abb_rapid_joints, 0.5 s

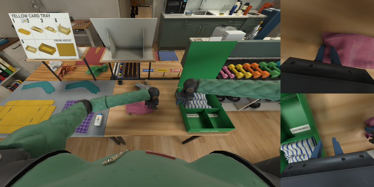R joints 80 68 -108 131 68 -72 67, 524 -312 132, 0 0 -100, 0 100 0, 33. L joints 45 20 -79 107 47 -98 80, 559 -92 14, 0 4 -100, 1 100 4, 20. Torso joints 832. Base. Head 0 52. Camera 137 -5 764, 61 0 -79, 0 -100 0
T_ROB_R: MoveAbsJ [79.9,67.9,-107.9,131.1,68.1,-72.4,67.3], vmax, fine, tool0;
T_ROB_R: g_MoveTo 32.8;
T_ROB_L: MoveAbsJ [45.0,19.8,-78.7,107.2,47.4,-97.9,80.4], vmax, fine, tool0;
T_ROB_L: g_MoveTo 20.0;
Set_torso [831.8];
Set_base [0.0,0.0,0.0];
Set_head [0.1,51.9];

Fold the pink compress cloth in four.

T_ROB_L: MoveAbsJ [44.8,20.3,-78.6,107.5,47.3,-97.4,80.1], vmax, fine, tool0;
T_ROB_L: g_MoveTo 9.8;
Set_head [0.0,51.8];
